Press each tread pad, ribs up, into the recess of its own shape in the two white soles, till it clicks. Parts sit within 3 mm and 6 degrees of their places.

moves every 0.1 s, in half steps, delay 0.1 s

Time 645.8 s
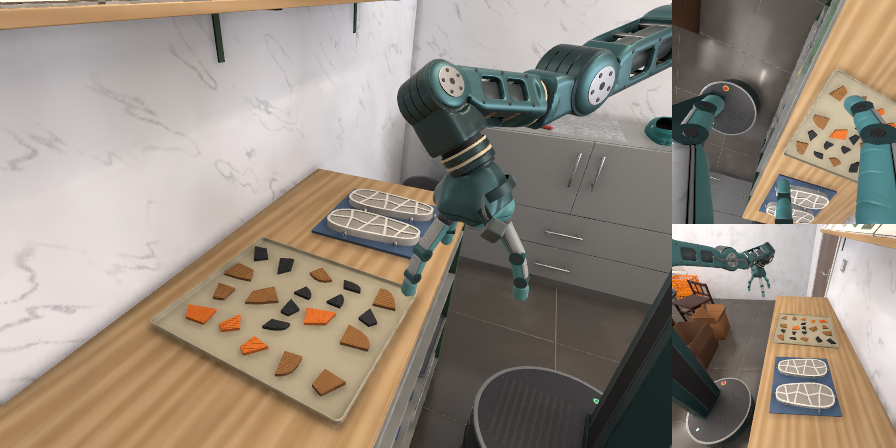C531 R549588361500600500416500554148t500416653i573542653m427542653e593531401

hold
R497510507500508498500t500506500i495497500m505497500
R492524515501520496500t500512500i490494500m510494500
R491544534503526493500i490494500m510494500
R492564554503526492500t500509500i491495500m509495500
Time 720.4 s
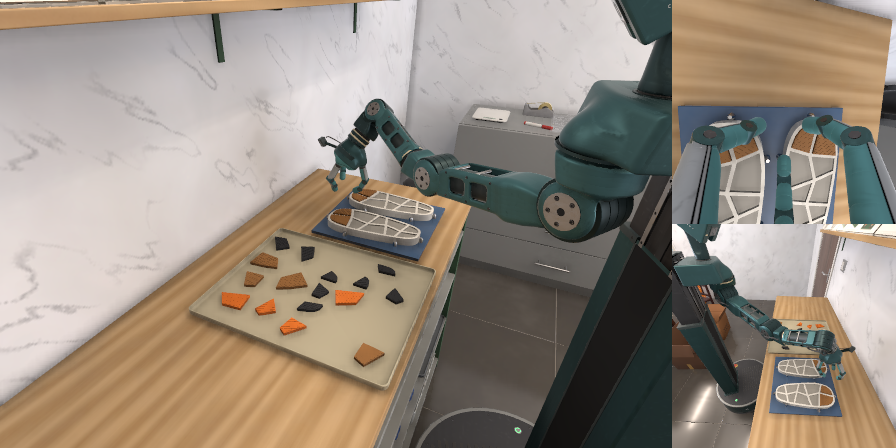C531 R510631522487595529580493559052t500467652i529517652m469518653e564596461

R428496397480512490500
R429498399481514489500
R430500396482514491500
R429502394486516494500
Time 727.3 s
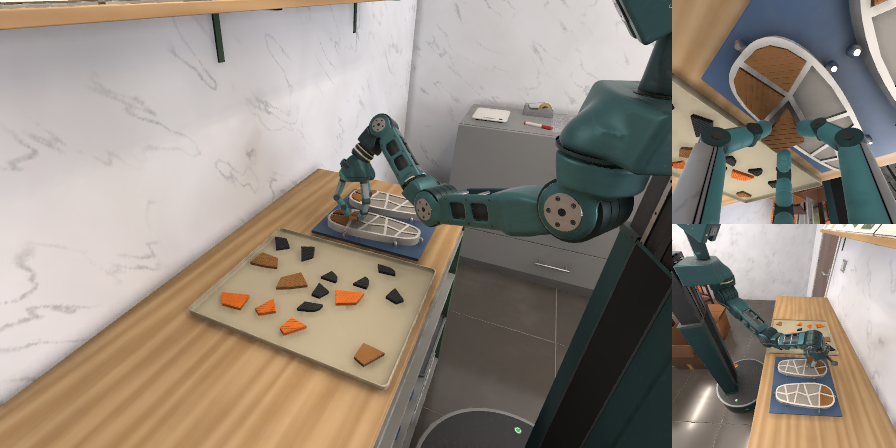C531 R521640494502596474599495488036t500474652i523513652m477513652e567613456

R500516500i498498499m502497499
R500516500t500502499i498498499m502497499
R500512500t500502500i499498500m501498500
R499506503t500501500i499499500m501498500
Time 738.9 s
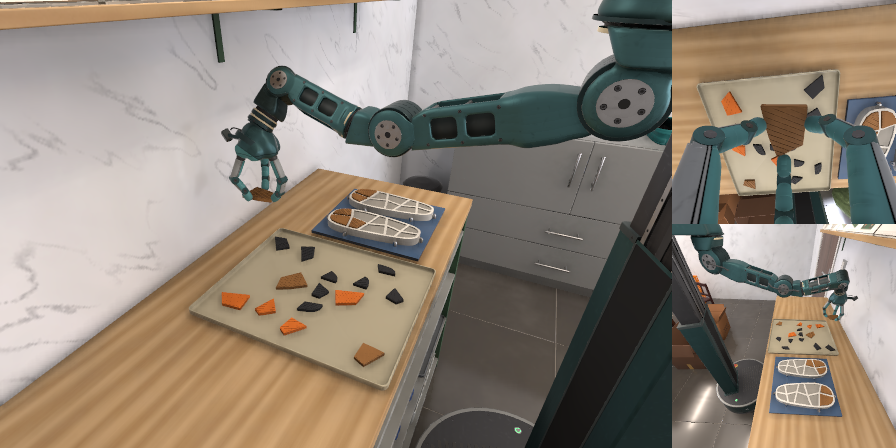C531 R463604456499600500587500549053t500468652i531518652m469518652e535558431

R502466499i493491498m504496499e500464500
R500474500i493491498m504496499e502466499
R500484500i493491497m504496499e502478499
Ri493491497m504496499
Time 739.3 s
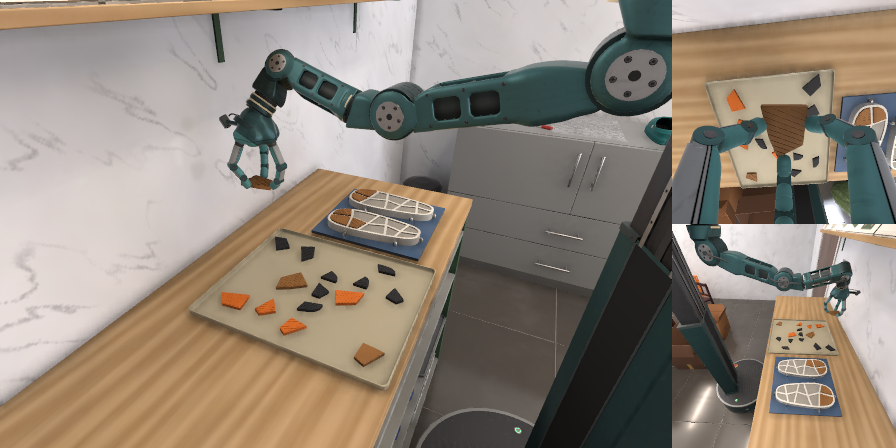C531 R463596456499600500587500549053t500468652i531518652m469518652e535550431

Ri493491497m504496499
Rt500508498i493491497m504496499
Ri493491497m504496499
Ri493491497m504496499
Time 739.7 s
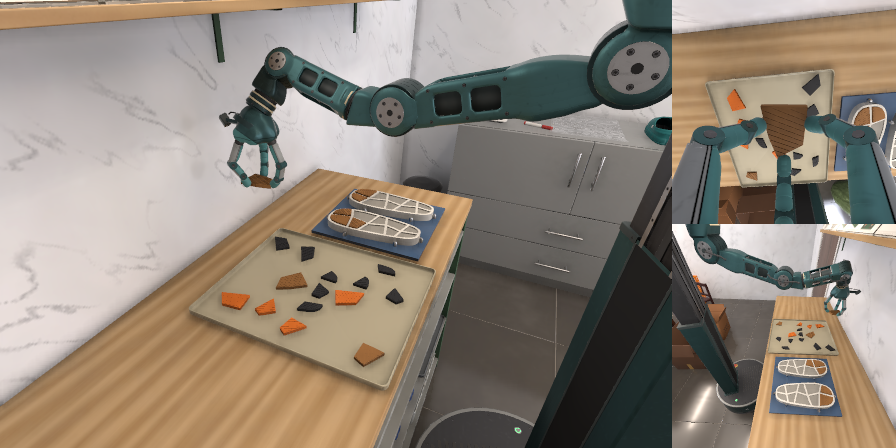C531 R463596456499600500587500549053t500468652i531518652m469518652e535549431

R503500501502496499500i493491498m504496499
R511508508507484497500i493491498m504496499
R521518521514470493500i493491497m504496499
R532526534522454490500t500509497i493491497m504496499
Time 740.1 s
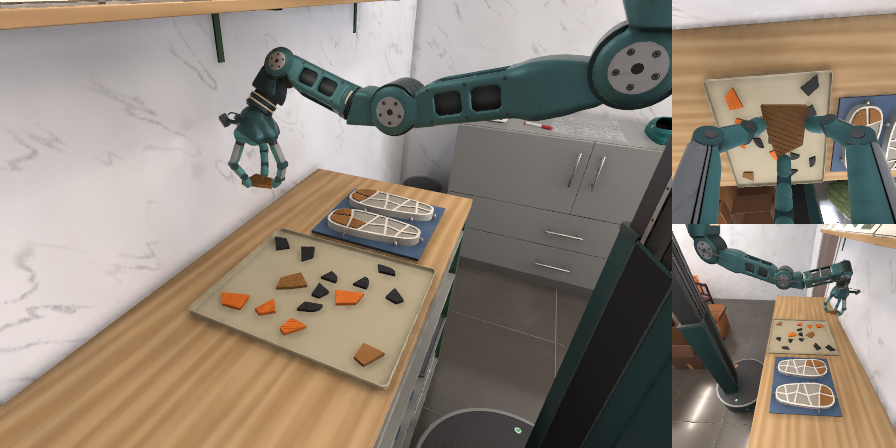C531 R464597456500600502585498553053t500467652i531518652m469518652e535549431

R541532540527440487500i493491497m504496499
R548536544526430485500i493491497m504496499
R548538545522428485500t500508498i493491497m504496499
R549538547519428484500i493491497m504496499
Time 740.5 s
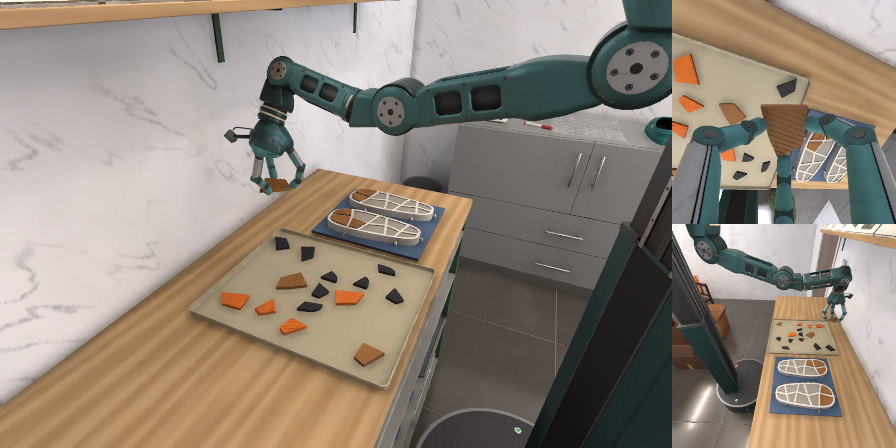C531 R473604465504598522555480581053t500468652i531518652m469518652e536549432

R552540548515426481500i493491497m504496499
R552538548512426483500i493491497m503496498
R551536546510426484500i493491497m503496499
R551538546507426483500i493491497m503496499
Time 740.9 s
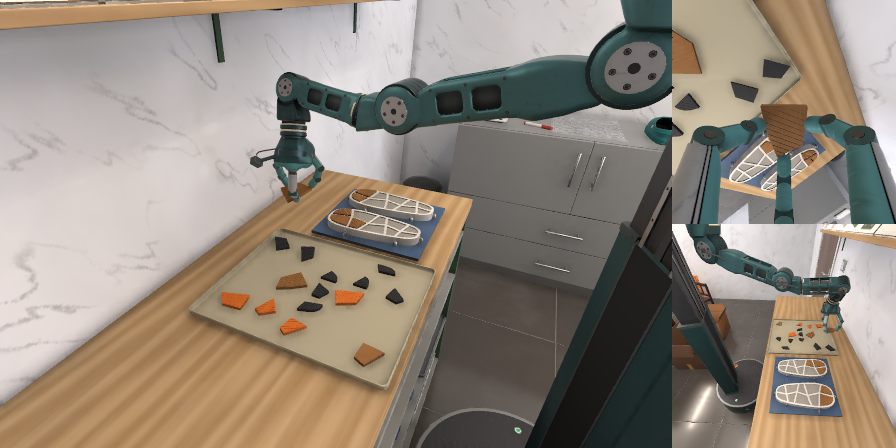C531 R484612476500594534502466594053t500467652i531518652m469518652e538550435

R553536546503428483500i493491497m503496499
R555532545501428484500i493491497m503495499
R556534542499428485500i493491497m503495499
R554530543496428487500i493491497m503495499
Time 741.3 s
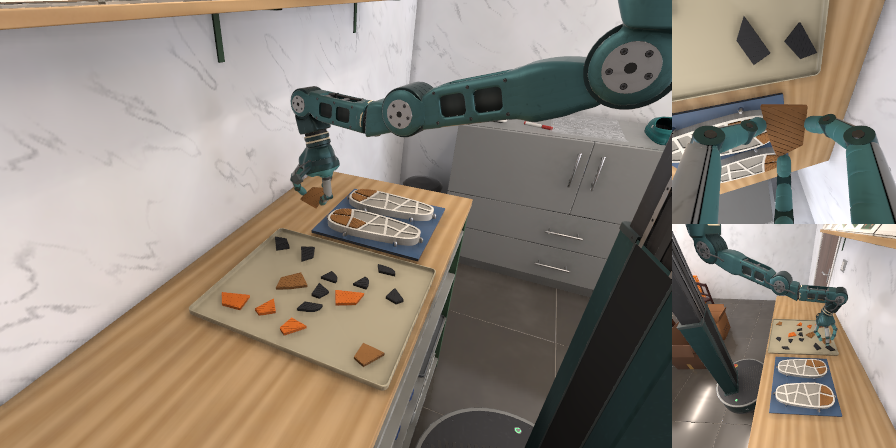C531 R495620487491593535449466579053t500467652i531518652m469518652e542553439

R557530539494428487500i493491497m503495499
R556528538494428487500i493491497m503495499
R558530537494428487500i493491497m503495499
R558530537495428489500i493491497m503495499
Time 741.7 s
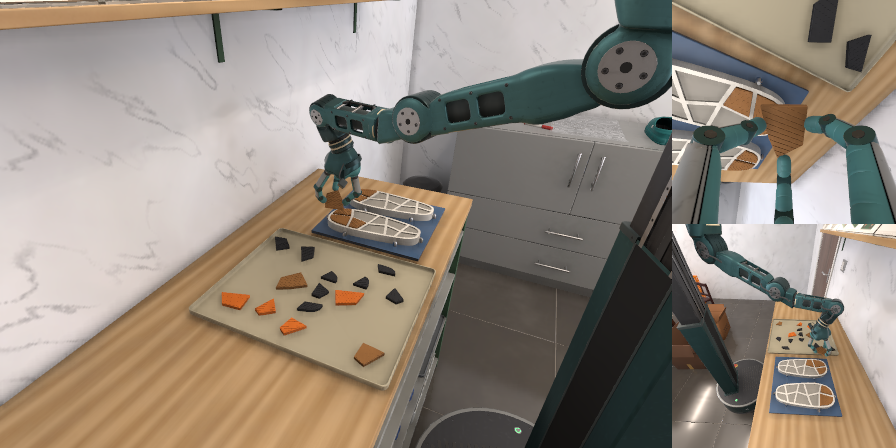C531 R507627495484596524412475541053t500467652i531518652m469518652e548557443

R559532534495428489500i493491497m503495499
R555532531496432491500i493491497m503495499
R549532528498438492500i493491497m503495499
R537528522499452494500i493491497m503495499
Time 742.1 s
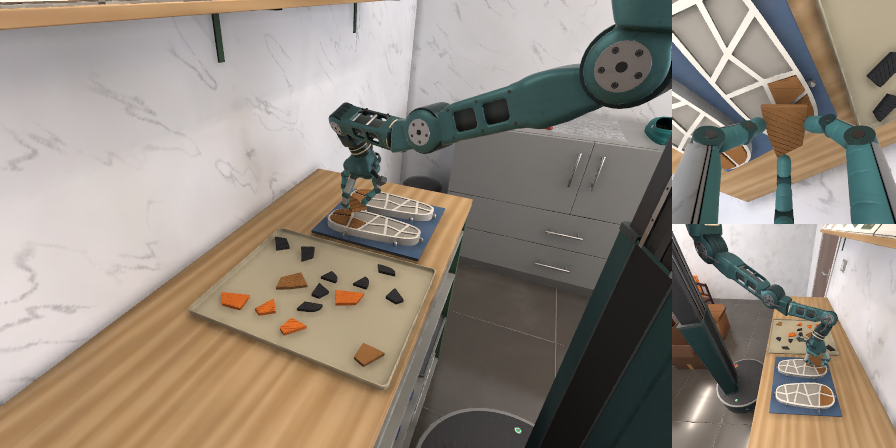C531 R520634503482598510402482491053t500467652i531518652m469518652e556564446

R526522516501468497500i493491497m503495499
R515512508502482499500i493491497m503495499
R505506502502492499500i493491497m503495499
Ri493491497m502495499
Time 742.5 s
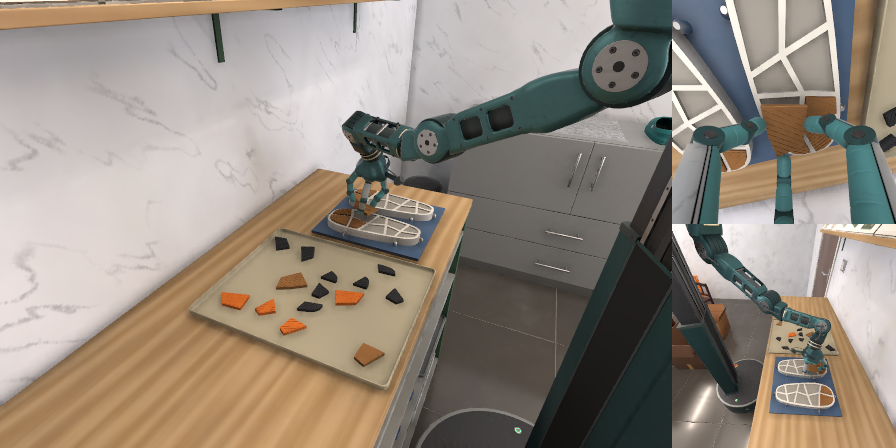C531 R526639506482598505408485465053t500467652i531518652m469518652e560569446

Ri493492497m502495499
Ri493492497m502495499
Ri493492498m502495499
R500500500i493492498m502495499
R500502500i493492498m502495499
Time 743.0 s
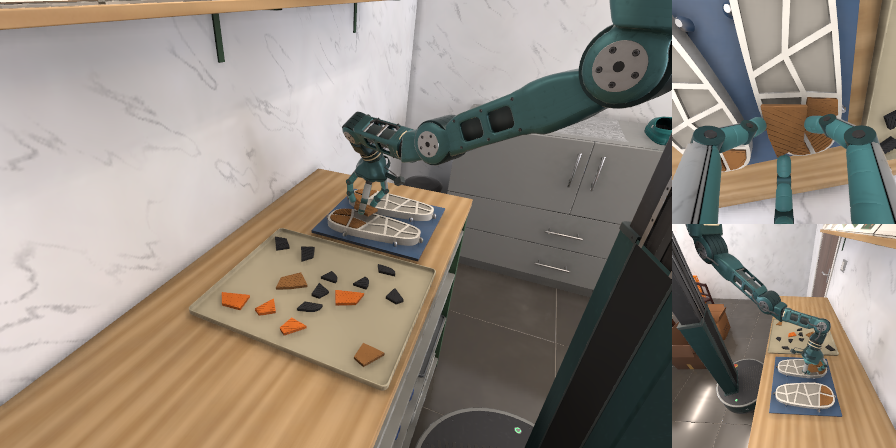C531 R526639506482598505408486464053t500467652i531518652m469518652e560569446

R500502500t500509497i493491497m502495499
Ri493491497m502495499
Ri493491497m502495499
Rt501508497i493491497m502495499
Ri493491497m502495499
Ri493492497m502495499
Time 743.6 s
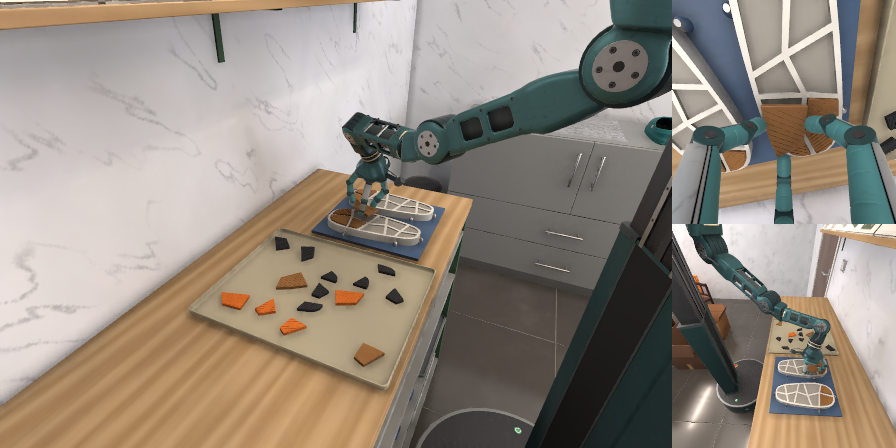C531 R526639506482598505408485464053t500468652i531518652m469518652e560569446

R500502500t500506498i494493498m501495499
R498510501500496500500t500505499i496495499m500496500
R496516502t500504499i497496499m499498500
R498518501t500503499i498497499m498498500
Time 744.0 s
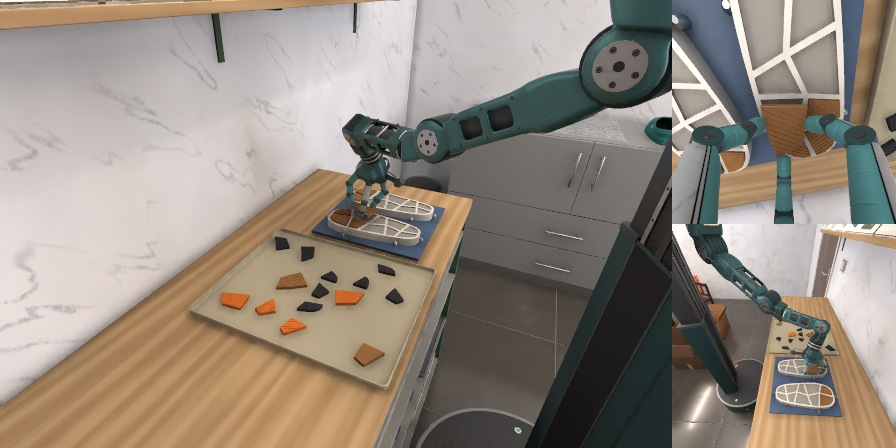C531 R526641506482598505408485463054t500467652i531518652m469518652e560569446

R500512500i499498499m498499500
R503506501t500502500i499498500m498499500
R505502502i499498500m499499500
R504500500i499499500
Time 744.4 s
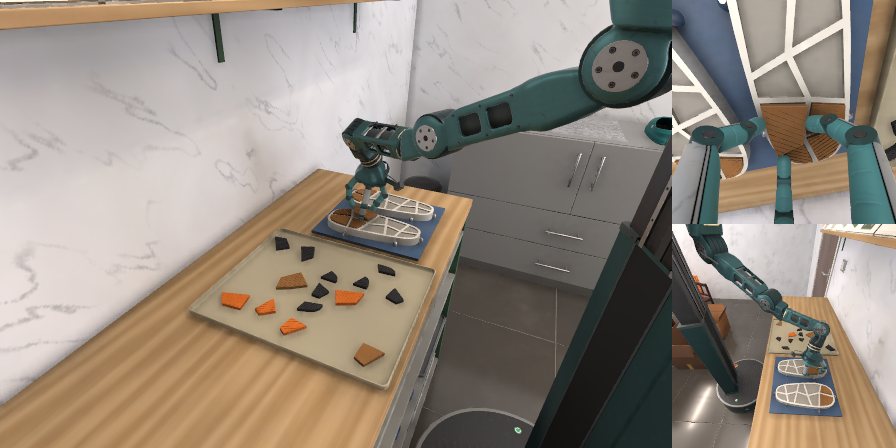C531 R526643507482598505408485463056t500467652i533519652m467519652e559567447

R502500499500498500500t500501500i499499500
Rt500500499i499500500
Rt500499500i500500499m499500500
Rt500498500i501501500m498501500
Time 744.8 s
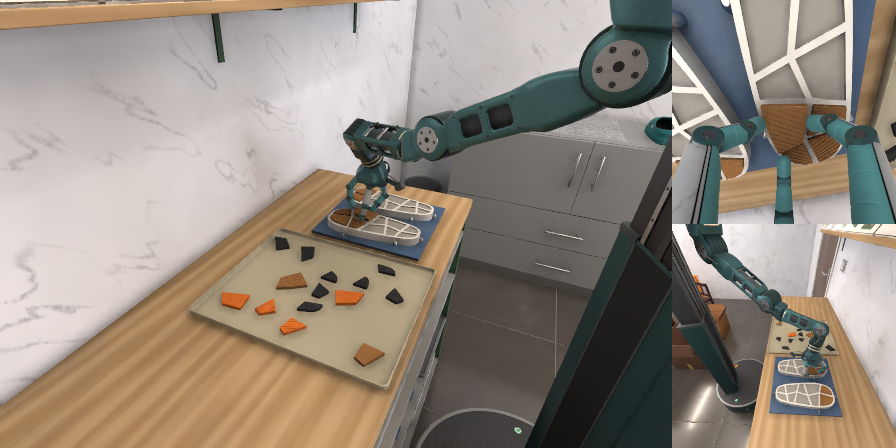C531 R526643507482598505409486462056t500466652i533519652m467519652e560568447

Rt500498500i502501500
Rt500495500
Ri500500501
Ri499500500
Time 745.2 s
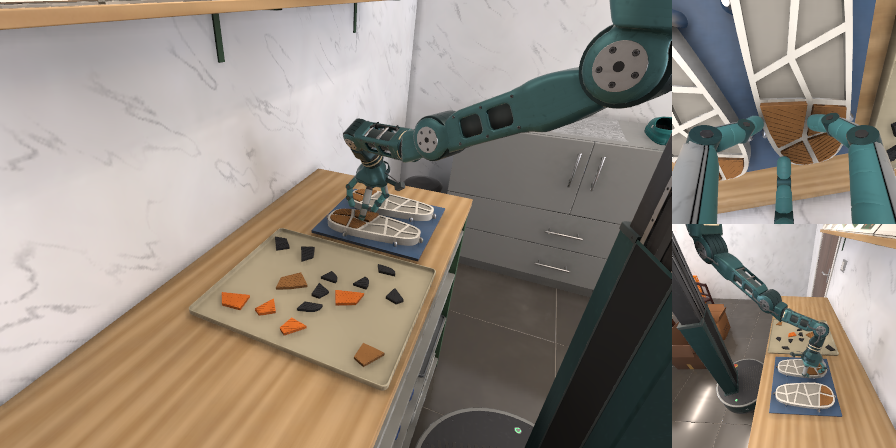C531 R526643507482598505409486462061t500463652i535520652m466520652e560568447

hold
hold
R500486500
R500474496t500501500m501499501
R504480476498500505500t500504499i496497499m504498499
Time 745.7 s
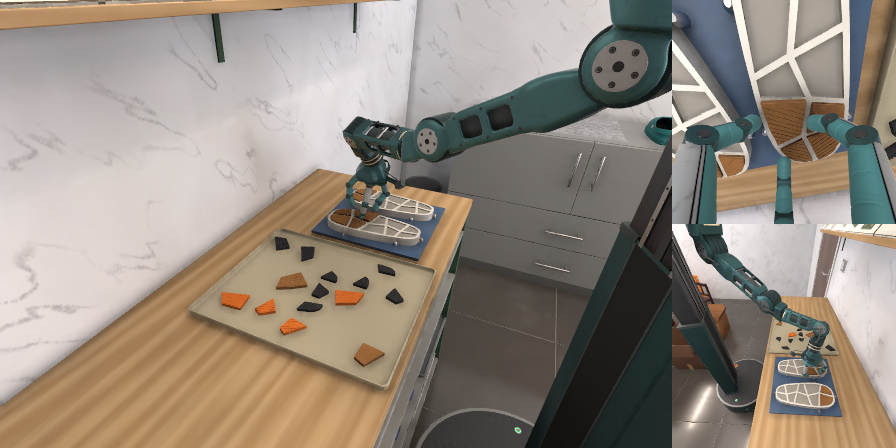C531 R526641507482598505409485462062t500461652i534519652m466520652e560568446

R508492456495500509500t500501500i499500500m501499500
R510496446494498512500
R506498448494498512500
R504512467
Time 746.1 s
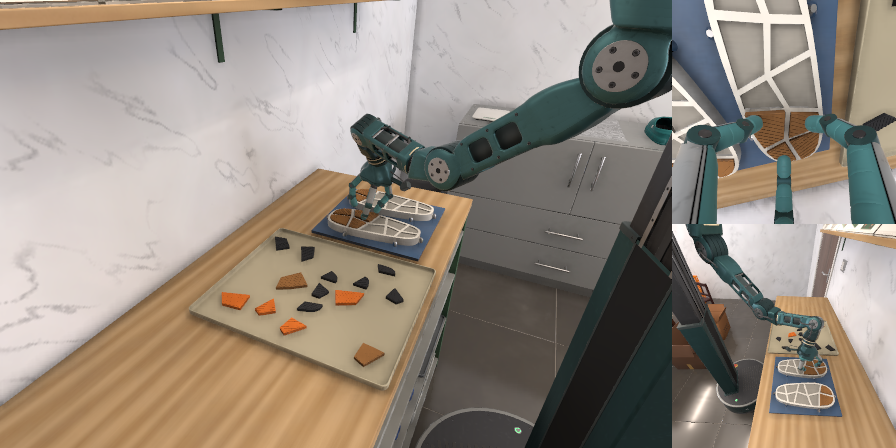C531 R528639498476597502410478462058t500462652i532519652m467519652e566581439

R499524489
R496518502
R494506505
R492500506
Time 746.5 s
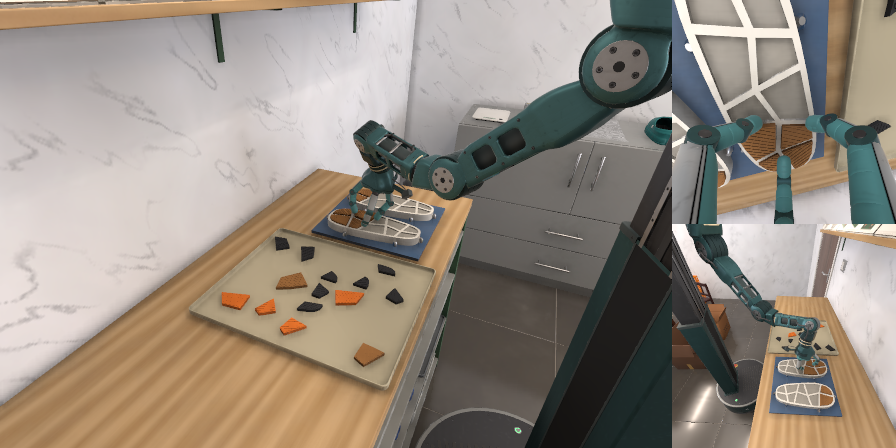C531 R527642495474597501411477462059t500462652i533519652m467519652e568584436

R492500506
hold
R498498501
R502488499
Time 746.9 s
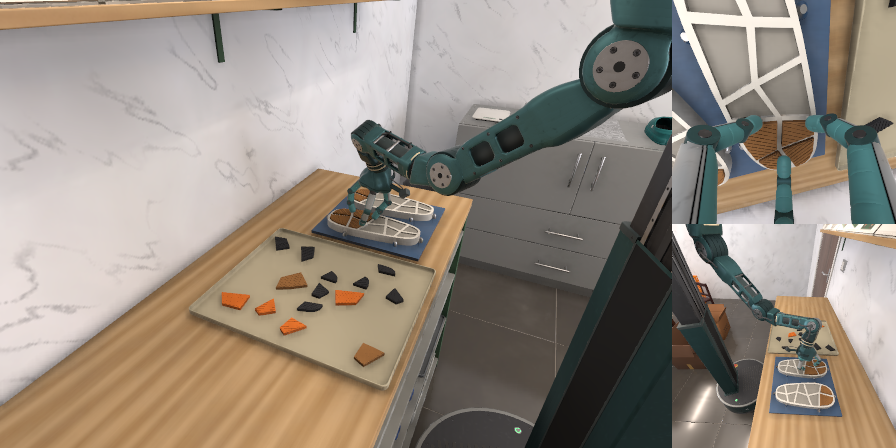C531 R526642496474597501410477462059t500462652i533519652m467519652e566583437

R505478502t500503500i498499500m502499500
R508484525t500504500i496498500m504498500
R506494550t500504500
R506498548t500503499i496498499m504498499
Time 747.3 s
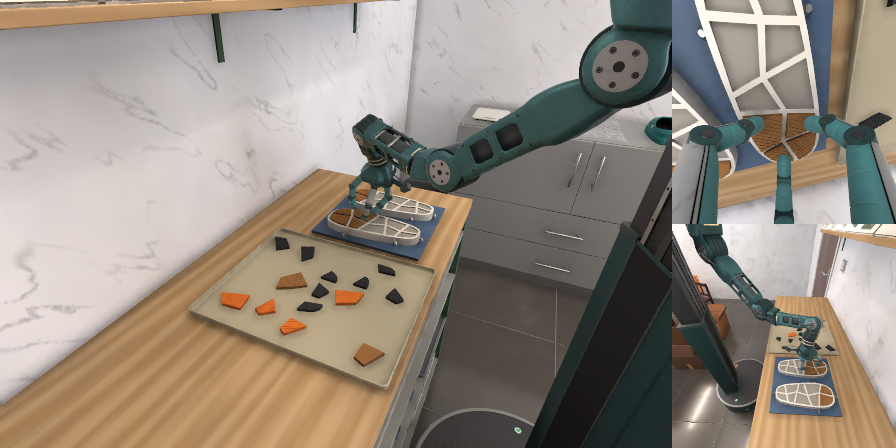C531 R527639500474597501411477462054t500465652i531518652m469518652e566581439

R505500529t500510497i487493496m512493496
R503500510t500502500i498499500m502499500
Rt500506499i493496498m507496499
R499498498t500495502i506504502m494503503
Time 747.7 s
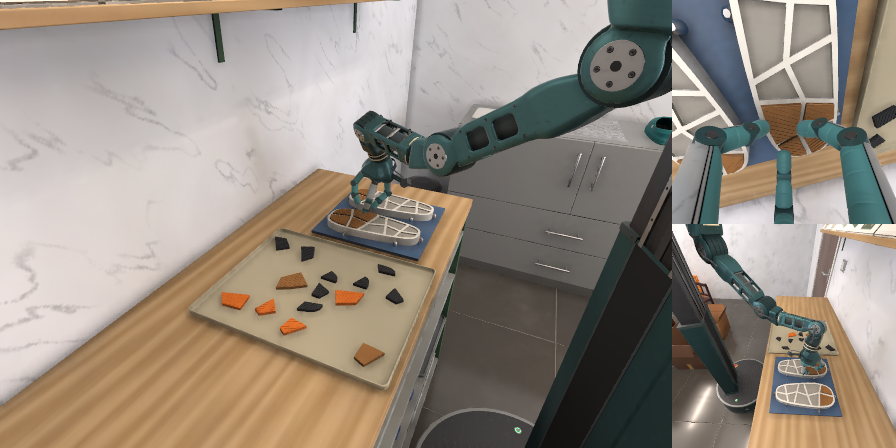C531 R528639505474597501411476462039t500471651i523513651m476514650e565575444

hold
R496502500t500497501i504502502m497502502
R473504491496500506500
R451506481494498510500
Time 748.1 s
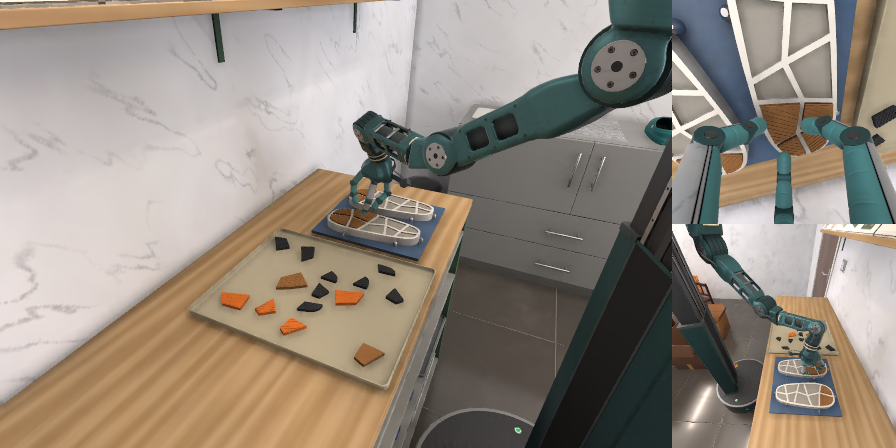C531 R527639505474597501411476462047t500468652i527516652m473516653e565575444

R462510485t500501500
R486514494
R501522502
R504530505
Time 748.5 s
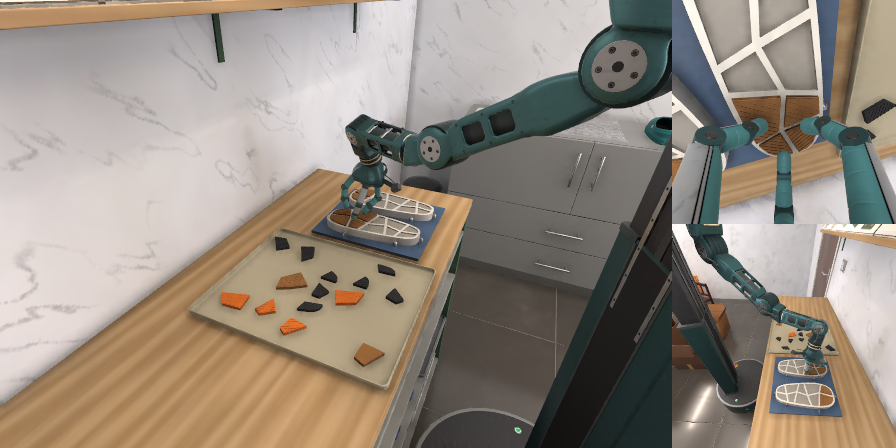C531 R520641502470596498412472462044t500471652i527516653m473515653e562572445

R504536503
R498538501t500493504
R495534498t500489505
Rt500485507
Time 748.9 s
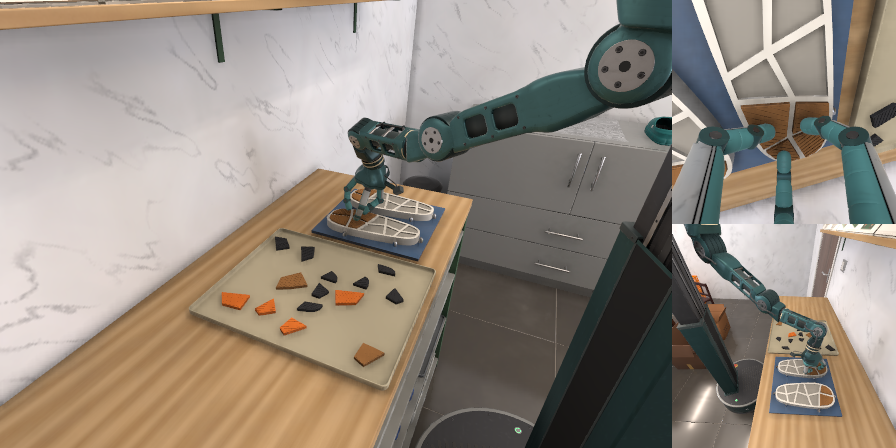C531 R523644504471596499411473462038t500480647i527515653m473515653e561568447

Rt500482508
R491530495497500504500t500479509
Rt500477509
Rt500475509
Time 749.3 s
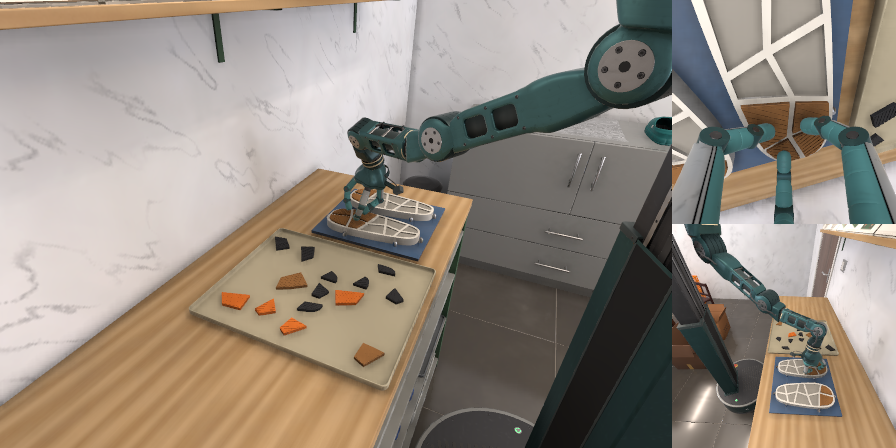C531 R522643503471596500411473462039t500479648i527515653m473515653e561568447

R492528497t500474509
R497504499t500473508
R502478499496496502500t500471507i501501500m499501500
R501476493498486496500t500468503i506503500m494504500
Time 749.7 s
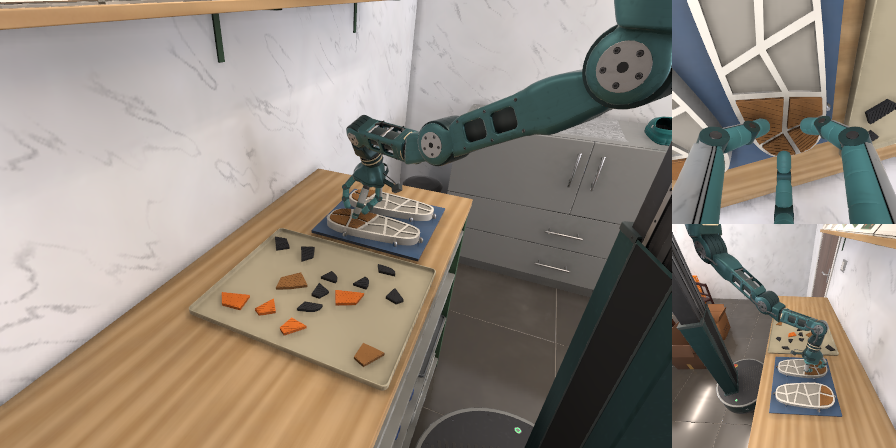C531 R521641503471596499412473462046t500468654i527515653m473515653e561570446

R490478480500470491500t500476499i507504500m493504500
R474474459502452486500t500498498
R462474445504440480500t500515497
R452480432504432480500t500519498
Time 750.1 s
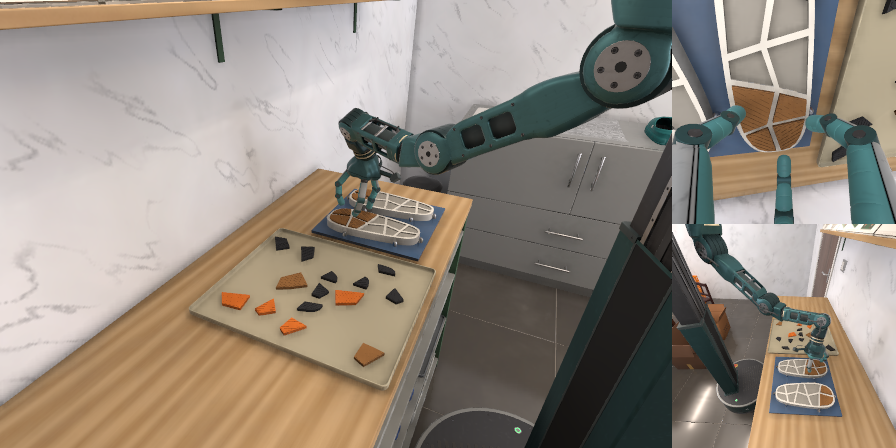C531 R518636497480598493423480440072t500443655i533519653m467519653e560573442

R447484426502430481500t500514498
R445490422502428486500
R446494420501428488500
R446496415503428492500
